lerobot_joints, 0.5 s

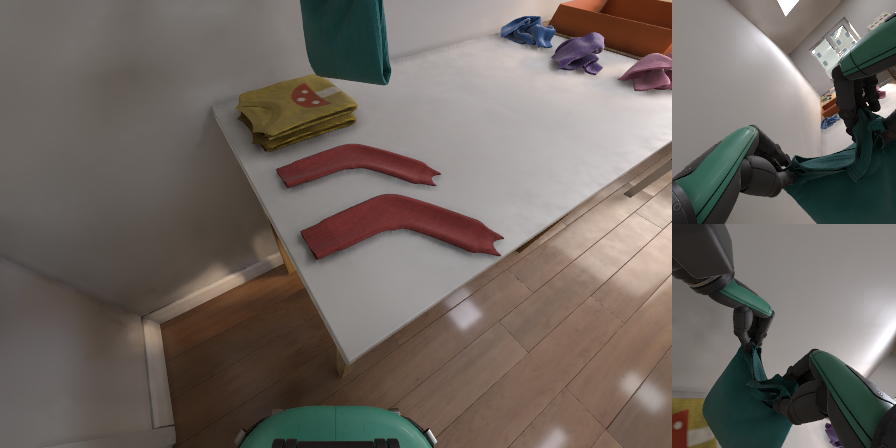R joints 148 22 -107 92 48 -71 87, 712 -23 1039, 61 -7 -79, 79 -8 61, 3, tips 13 34 125, 22 53 126, 1 51 127, -13 47 122, -28 49 110. L joints 121 23 -74 48 117 -40 -32, 810 49 1048, 43 -46 -77, -54 56 -63, 0, tips 16 -37 126, 22 -53 126, 1 -51 126, -12 -47 122, -28 -49 109. Torso joints 80. Base. Head 0 32. Camera 247 0 1084, 59 0 -81, 0 -100 0
{"right_j1.pos": 148.0, "right_j2.pos": 21.6, "right_j3.pos": -107.0, "right_j4.pos": 92.2, "right_j5.pos": 48.5, "right_j6.pos": -70.9, "right_j7.pos": 87.3, "right_grip.pos": 3, "right_thumb_x.pos": 13.3, "right_thumb_y.pos": 33.8, "right_thumb_z.pos": 125.4, "right_index_x.pos": 21.7, "right_index_y.pos": 52.5, "right_index_z.pos": 125.8, "right_middle_x.pos": 1.2, "right_middle_y.pos": 51.1, "right_middle_z.pos": 126.7, "right_ring_x.pos": -12.7, "right_ring_y.pos": 47.1, "right_ring_z.pos": 121.8, "right_little_x.pos": -27.6, "right_little_y.pos": 48.8, "right_little_z.pos": 109.6, "left_j1.pos": 120.8, "left_j2.pos": 23.4, "left_j3.pos": -73.7, "left_j4.pos": 48.3, "left_j5.pos": 116.9, "left_j6.pos": -40.4, "left_j7.pos": -32.1, "left_grip.pos": 0, "left_thumb_x.pos": 16.2, "left_thumb_y.pos": -36.9, "left_thumb_z.pos": 125.5, "left_index_x.pos": 21.7, "left_index_y.pos": -53.0, "left_index_z.pos": 126.5, "left_middle_x.pos": 1.4, "left_middle_y.pos": -50.5, "left_middle_z.pos": 125.7, "left_ring_x.pos": -12.5, "left_ring_y.pos": -47.3, "left_ring_z.pos": 121.7, "left_little_x.pos": -27.5, "left_little_y.pos": -48.9, "left_little_z.pos": 109.3, "t1.pos": 79.7, "forward.pos": 0.0, "left.pos": 0.0, "turn_left.pos": 0.0, "pan.pos": -0.1, "tilt.pos": 32.0}

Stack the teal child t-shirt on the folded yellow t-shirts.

{"right_j1.pos": 146.8, "right_j2.pos": 18.0, "right_j3.pos": -107.6, "right_j4.pos": 86.0, "right_j5.pos": 50.4, "right_j6.pos": -68.7, "right_j7.pos": 85.8, "right_grip.pos": 0, "right_thumb_x.pos": 19.3, "right_thumb_y.pos": 73.9, "right_thumb_z.pos": 105.9, "right_index_x.pos": 19.3, "right_index_y.pos": 32.3, "right_index_z.pos": 116.0, "right_middle_x.pos": 5.5, "right_middle_y.pos": 38.0, "right_middle_z.pos": 119.8, "right_ring_x.pos": -12.5, "right_ring_y.pos": 47.1, "right_ring_z.pos": 122.0, "right_little_x.pos": -27.8, "right_little_y.pos": 49.7, "right_little_z.pos": 109.5, "left_j1.pos": 121.8, "left_j2.pos": 19.2, "left_j3.pos": -71.4, "left_j4.pos": 38.1, "left_j5.pos": 118.3, "left_j6.pos": -44.7, "left_j7.pos": -38.0, "left_grip.pos": 0, "left_thumb_x.pos": 19.9, "left_thumb_y.pos": -76.9, "left_thumb_z.pos": 104.7, "left_index_x.pos": 18.5, "left_index_y.pos": -29.1, "left_index_z.pos": 115.0, "left_middle_x.pos": 4.8, "left_middle_y.pos": -39.7, "left_middle_z.pos": 119.9, "left_ring_x.pos": -12.5, "left_ring_y.pos": -48.0, "left_ring_z.pos": 121.7, "left_little_x.pos": -27.7, "left_little_y.pos": -49.6, "left_little_z.pos": 109.3, "t1.pos": 79.8, "forward.pos": -0.1, "left.pos": -0.1, "turn_left.pos": 0.0, "pan.pos": 0.0, "tilt.pos": 32.0}
